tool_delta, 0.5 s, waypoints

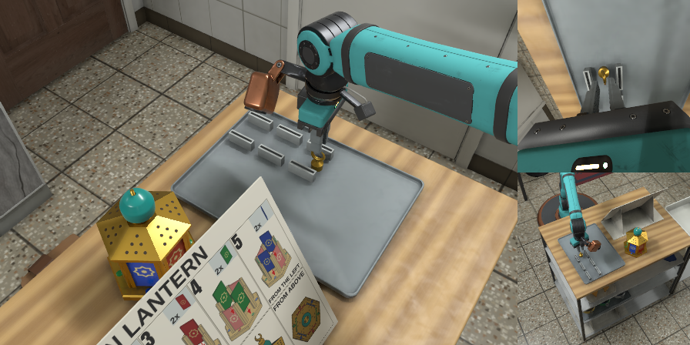R 102 702 664, 0 100 0, -50 0 -87, 17. Base. Camera 1581, -2 77 64, 100 2 0

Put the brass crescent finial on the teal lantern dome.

R500501542 B500500500
